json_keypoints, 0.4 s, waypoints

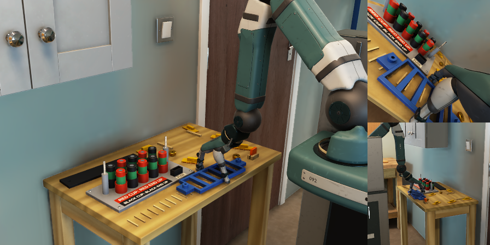R 5 -403 19, -7 0 -100, -7 -100 0, 96, tips 16 -10 124, 21 103 125, 4 103 126. Base. Camera 953 297 628, -71 -61 -35, -66 75 2
{"arm": {"points": [13.3, -403.5, 138.9, 8.6, -345.1, 19.1, 0.7, -460.9, 19.3], "thumb": [15.5, -9.7, 123.8], "index": [21.1, 103.4, 125.0], "middle": [4.4, 103.5, 125.7]}, "base": [0.0, 0.0, 0.000]}

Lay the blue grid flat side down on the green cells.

{"arm": {"points": [12.9, -403.2, 137.8, 8.1, -348.4, 18.0, 0.9, -457.2, 18.1], "thumb": [15.5, -3.7, 124.8], "index": [21.1, 99.4, 126.0], "middle": [4.4, 99.5, 125.7]}, "base": [0.1, 0.0, 0.000]}
